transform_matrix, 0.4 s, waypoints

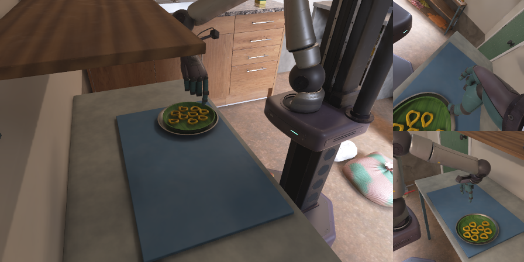R 423 -102 175, 0 0 -100, 12 99 0, 47, tips 15 4 123, 15 89 124, 6 43 74, -10 40 66, -21 39 59. Base. Camera 766 574 586, -36 -73 -59, -90 44 -1
matrix: -0.993 0.117 0.002 0.423 0.117 0.993 -0.001 -0.102 -0.002 -0.001 -1.000 0.175; gripper: 0.047; thumb: 0.015 0.004 0.123; index: 0.015 0.089 0.124; middle: 0.006 0.043 0.074; ring: -0.010 0.040 0.066; little: -0.021 0.039 0.059
base: 0.000 0.000 0.000

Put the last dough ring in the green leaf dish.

done
